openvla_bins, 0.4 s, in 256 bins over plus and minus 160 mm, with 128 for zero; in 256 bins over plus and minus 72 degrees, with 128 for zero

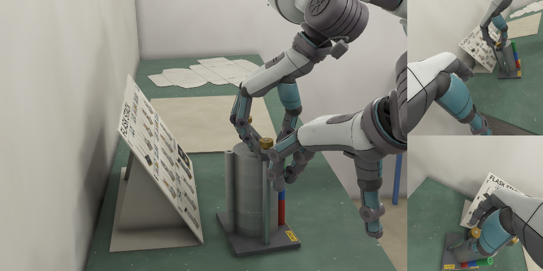R 118 4 1020, 4 93 38, -99 -2 14, 32, tips 21 32 153, 34 84 154, 9 85 154. L 169 87 750, 0 83 56, 70 40 -59, 119, tips 22 14 152, 30 -130 154, 6 -130 154. Base. Camera 620, -4 -93 -36

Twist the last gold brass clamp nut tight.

129 128 130 127 90 113 68 128 128 128 128 128 128 128 128 128 128 128 128 128 128 128 255 128 128 128 128 128 128 128 128 128 128 128 128
